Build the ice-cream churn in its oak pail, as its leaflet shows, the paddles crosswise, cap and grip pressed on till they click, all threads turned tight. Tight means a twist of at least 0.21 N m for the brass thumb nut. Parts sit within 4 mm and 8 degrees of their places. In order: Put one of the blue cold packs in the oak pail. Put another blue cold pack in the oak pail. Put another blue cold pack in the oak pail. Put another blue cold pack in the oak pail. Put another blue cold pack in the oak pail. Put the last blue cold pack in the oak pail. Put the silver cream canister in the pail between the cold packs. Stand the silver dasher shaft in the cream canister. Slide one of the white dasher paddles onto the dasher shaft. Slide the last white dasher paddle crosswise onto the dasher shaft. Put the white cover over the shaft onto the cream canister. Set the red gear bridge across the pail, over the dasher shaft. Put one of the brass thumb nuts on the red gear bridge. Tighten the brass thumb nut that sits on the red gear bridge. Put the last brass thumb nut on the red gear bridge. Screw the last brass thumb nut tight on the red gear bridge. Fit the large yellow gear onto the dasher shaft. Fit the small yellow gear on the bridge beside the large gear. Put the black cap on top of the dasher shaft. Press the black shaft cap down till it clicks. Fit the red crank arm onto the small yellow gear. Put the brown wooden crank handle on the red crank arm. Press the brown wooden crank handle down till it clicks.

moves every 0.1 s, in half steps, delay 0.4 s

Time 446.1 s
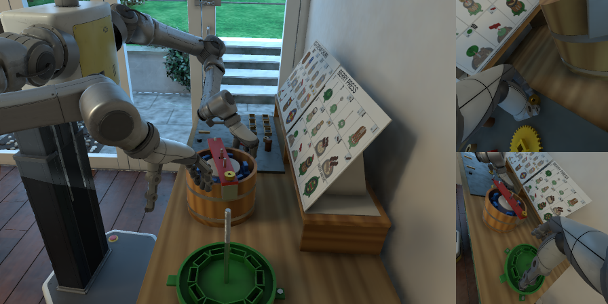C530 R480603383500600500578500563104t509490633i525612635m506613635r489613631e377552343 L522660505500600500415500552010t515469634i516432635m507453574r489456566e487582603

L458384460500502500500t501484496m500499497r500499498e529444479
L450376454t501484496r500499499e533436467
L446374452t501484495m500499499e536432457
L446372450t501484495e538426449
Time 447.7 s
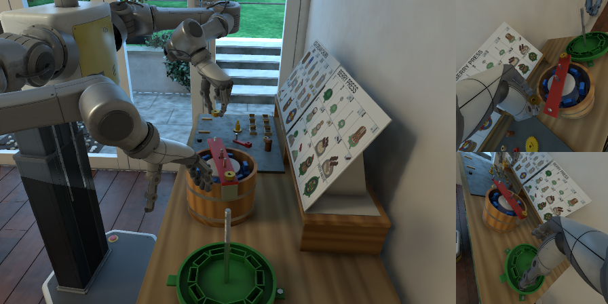C530 R480603383500600500578500563104t509490633i525612635m506613635r489613631e378552343 L497601480500600500416500554011t515468634i516432635m507451568r489454560e503547580

Lt500484496e500504502
Lt500484495
Lt500484495
L500498504t500484495
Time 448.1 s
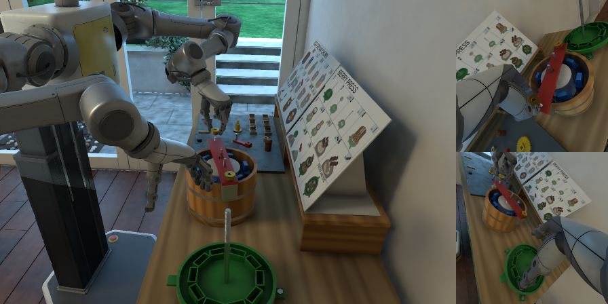C530 R480603383500600500578500563104t509490633i525612635m506613635r489613631e377552343 L497615480500600500416500554011t515468634i516432635m507451568r489454560e503558579

L500498506498500502500t500484495
L500502506496500504500t500484495
L498504504t500484495
L498508502t500484495
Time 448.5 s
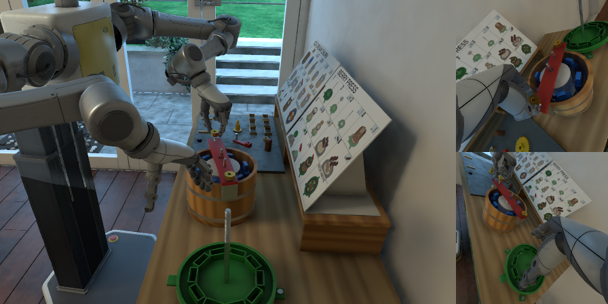C530 R480603383500600500578500563104t509490633i525612635m506613635r489613631e377552343 L497615480500600500416500554011t515469634i516432635m507451568r489454560e503558579

L498508502t500484495i503516495
L498508502t500484495
L498506502t500484495
L498504502t499484495
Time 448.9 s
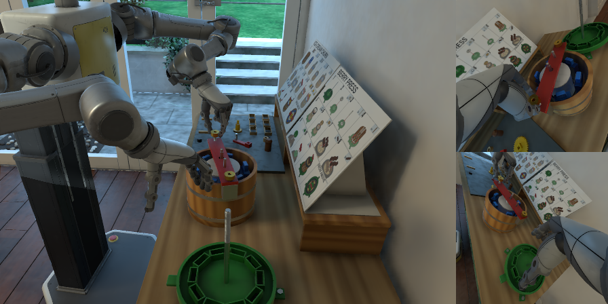C530 R480603383500600500578500563104t509490633i525612635m506613635r489613631e377552343 L497616480498600498416500554011t515468634i516432635m507451568r489454560e502559581

L498502502t499484495
Lt500484495
Lt500484495
Lt500484495
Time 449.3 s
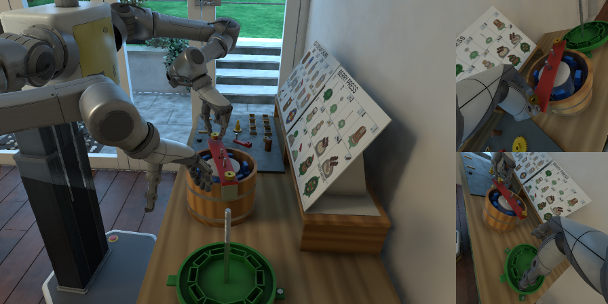C530 R480603383500600500578500563104t509490633i525612635m506613635r489613631e377552343 L497618480498600498416500554011t515468634i517432635m507451568r489454560e502561581

Lt500484495
Lt499488497i501512497
Lt500496499i501504499
Lt500501500i500499500
hold
Li500499500
Lt500501500i500499500
Lt500503500i500497500
Lt499505500i500494500m500501503r500501503
Li499495500m500502507r500501506
Lm500502508
Li499499500m500501508r500501506
Lr500501505
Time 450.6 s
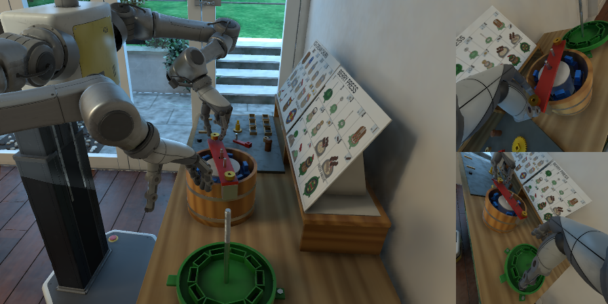C530 R480603383500600500578500563104t509490633i525612635m506613635r489613631e377552343 L497618480498600498416500554016t515472634i517428635m507451568r489454560e502561581

Lr500502504
Lm500499502r500501503
hold
hold
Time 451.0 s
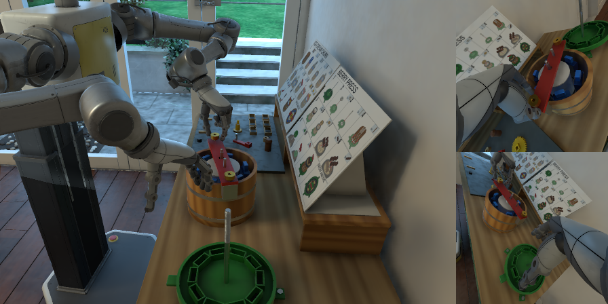C530 R480603383500600500578500563104t509490633i525612635m506613635r489613631e377552343 L497618480498600498416500554021t514476634i516424635m507454577r489455568e502561581

L494496506t499503500i500496500
L490496508t499507500i500492500
L488496510t499508500i500491500
L486498507t499506500
L476498501
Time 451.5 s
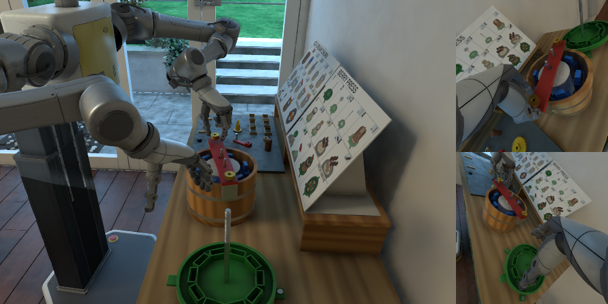C530 R480603383500600500578500563104t509490633i525612635m506613635r489613631e377552343 L497618480498600498416500554022t514476634i516424635m507453580r489457571e502561581

L464498495
L464498497
L468500501500502498500e494542490
L470500505e462644496
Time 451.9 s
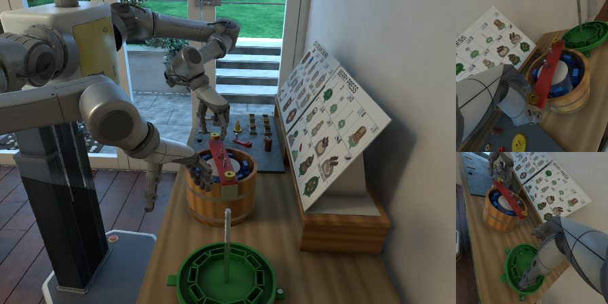C530 R480603383500600500578500563104t509490633i525612635m506613635r489613631e377552343 L495618481499600498416500554034t513484634i516414635m507453580r489457571e502561582

L474498509i500503500e418732489
L485500523e373758471
L493500532e348732446
L501504536502496500500e370660451
